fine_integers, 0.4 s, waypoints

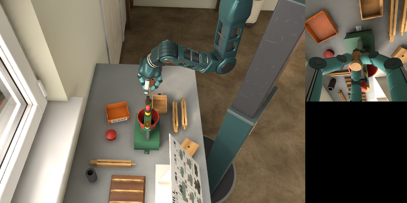R 262 192 236, 0 10 -100, -100 4 1, 17, tips 0 -16 151, 14 8 152, -15 9 153. Base. Camera -189 758 1042, 38 -50 -78, -78 -63 3
26222,19222,23577,-21274,22203,1074,1719,0,-1637,15146,1431,826,15151,-1540,889,15250,0,0,0

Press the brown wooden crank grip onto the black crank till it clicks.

26148,19261,22335,-21279,22206,1072,193,100,659,13947,-1364,-371,13357,1869,-416,12946,-2,0,-5
